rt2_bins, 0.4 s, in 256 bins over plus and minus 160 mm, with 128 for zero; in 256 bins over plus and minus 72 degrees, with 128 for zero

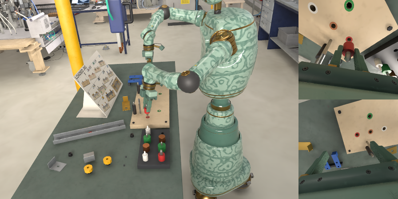R 446 -80 1030, 0 0 -100, 0 100 0, 110. L 453 281 944, 18 10 -98, -51 86 0, 29. Base. Camera 306 1462 1693, 9 -86 -50, -99 -6 -8

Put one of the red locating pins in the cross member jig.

0 128 128 128 128 128 128 0 128 128 114 128 128 128 211 128 128 128
